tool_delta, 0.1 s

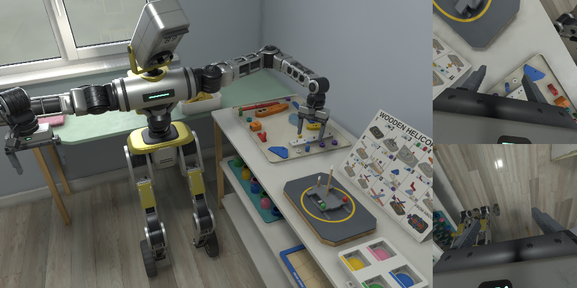R -539 577 767, 0 100 0, -94 0 -33, 110. L 349 745 1131, -6 99 -8, -80 0 59, 78. Base. Camera 917, -2 57 82, 100 4 0

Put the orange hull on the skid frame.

L500500500 B447500500
